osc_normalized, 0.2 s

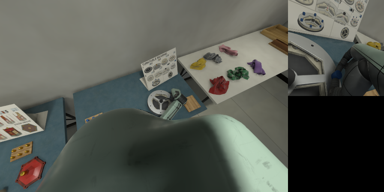R 341 -473 824, 3 -2 -100, 77 -63 3, 7, tips 22 37 128, 24 72 130, 8 54 75, -13 52 67. Base. Camera 86 -29 1678, 41 -22 -89, -47 -88 0

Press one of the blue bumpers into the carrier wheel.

[-0.002, -0.003, -0.028, 0.000, 0.000, 0.000, 1.00, 0.001, 0.022, -0.008, 0.005, -0.021, -0.009, 0.000, 0.000, 0.000, 0.000, 0.000, 0.000, 0.000, 0.000, 0.000]
